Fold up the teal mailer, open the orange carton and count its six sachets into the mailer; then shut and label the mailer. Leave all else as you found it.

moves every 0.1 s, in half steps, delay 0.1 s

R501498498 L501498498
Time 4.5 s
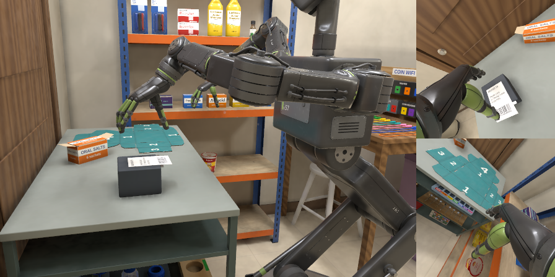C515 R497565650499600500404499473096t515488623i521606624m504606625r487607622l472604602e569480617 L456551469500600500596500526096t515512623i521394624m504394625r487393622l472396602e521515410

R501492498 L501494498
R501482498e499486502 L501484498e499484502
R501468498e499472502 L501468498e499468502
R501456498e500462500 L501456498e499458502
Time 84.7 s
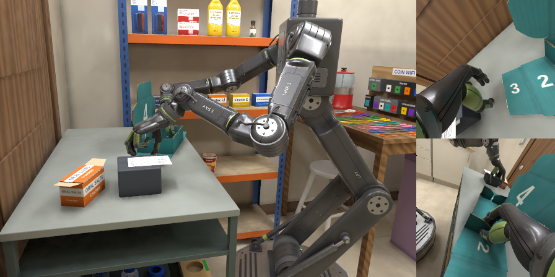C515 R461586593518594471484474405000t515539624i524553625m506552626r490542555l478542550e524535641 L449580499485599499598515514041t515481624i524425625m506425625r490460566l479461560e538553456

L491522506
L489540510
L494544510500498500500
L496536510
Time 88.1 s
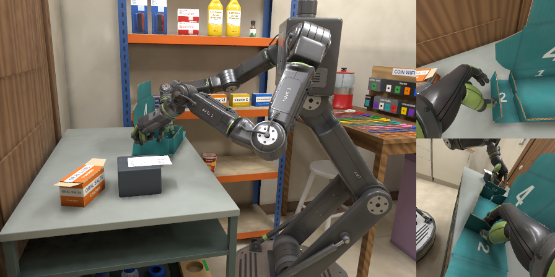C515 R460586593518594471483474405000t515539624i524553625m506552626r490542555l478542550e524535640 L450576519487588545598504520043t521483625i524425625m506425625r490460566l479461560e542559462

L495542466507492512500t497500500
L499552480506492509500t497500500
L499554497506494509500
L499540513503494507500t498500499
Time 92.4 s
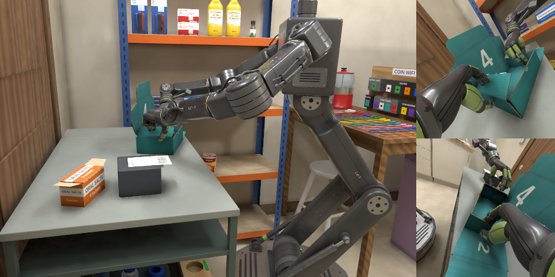C515 R460586593518594471483474405000t515539623i524552625m506552626r490542555l478542550e524536641 L453573540474585546553552433043t515482624i524424626m506425625r490460566l479461560e516518445

L498506503493514500500
L499508502493514500500
L499506502492514502500i500502499
L500508504492516502500
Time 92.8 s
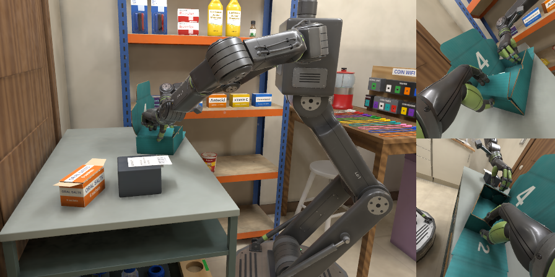C515 R460586593518594471484474405000t515539623i524552625m506552626r490542555l478542550e524536641 L453574540477587545544550426042t515481625i524424626m506425625r490460566l479461560e508503450

L500508507489524502500
L500508512482536505500e460432562
Re491498485 L500510514472542506500e462440571
L501514513466540509500e467452569
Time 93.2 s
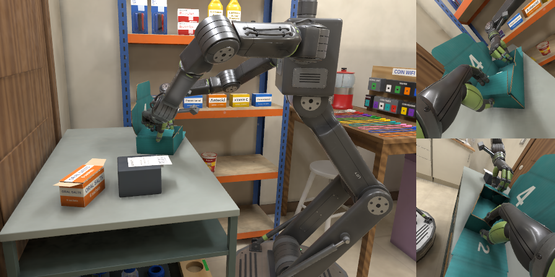C515 R460586593518594471484474405000t515539623i524552625m506552626r490542555l478542550e524535641 L453575541483590540525543413042t515481625i524425625m506425625r490460566l479461560e500491462

L500516512462534511500e475452569
L501520513456526512500e479456570
L500518512458518514500i500502500e486466555
L499514509466510512500e492478538
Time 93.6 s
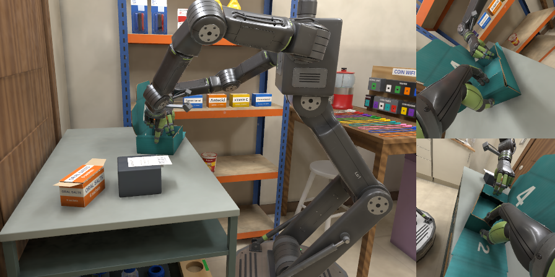C515 R460586593518594471484474405000t515539623i524552625m506552626r490542555l478542550e523534641 L454578543481597515501516401041t515481625i524425625m506425625r490460566l479461560e495481475

L498514506475502510500e495484530
L500514504476500511500e496486528
L498510506480500509500e498488522
Li500500501
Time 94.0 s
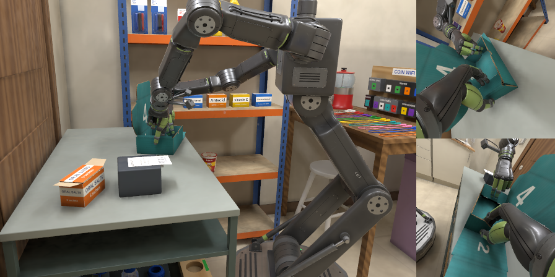C515 R460586593518594471484474405000t515539624i524552625m506552626r490542555l478542550e523535641 L454580543474597499498498400041t515481625i524426625m506425625r490460566l479461560e495479480

hold
Li500499500
hold
hold
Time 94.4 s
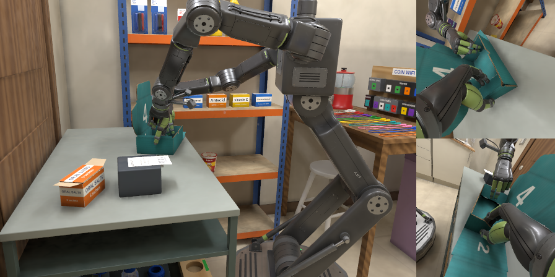C515 R460586593518594471484474405000t515539624i524552625m506552626r490542555l478542550e523535641 L454580544473596495498494400042t515481625i524425626m506425625r490460566l479461560e494478481

hold
L497504498500500500500t500494500m500505500
L496506495502500501500
L497506493t500494500m500505500
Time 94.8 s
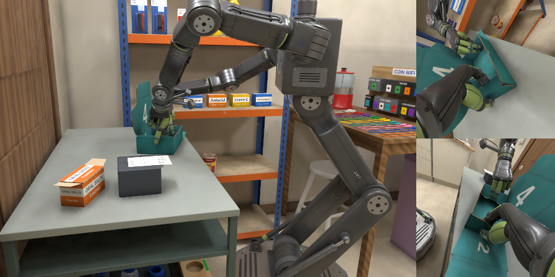C515 R460586593518594471484474405000t515539624i524553625m506552626r490542555l478542551e523535641 L454581543472596496498495400038t515478625i524425625m506427626r490460566l479461560e494479480

L497506493503502499500t501492498i499504500m500504499l500500499
L497506493503502499500r500500499
L497508493502500501500t501493498i500505499m500506498r500499498l500500498
L499506494502500501500
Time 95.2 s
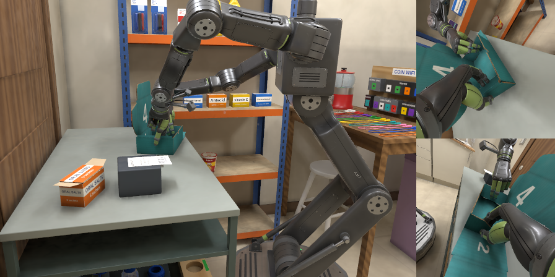C515 R460586593518594471484474405000t515539624i524553625m506552626r490542555l478542551e523535641 L454582542472596498497497400030t515472623i523426625m507428625r490460565l479461559e495481477

L499506494503500499500t500497500i500504499r500499498
L500506493503500499500r500500499l500500499
L498506492504502500500
L499508494511504498500t500498499
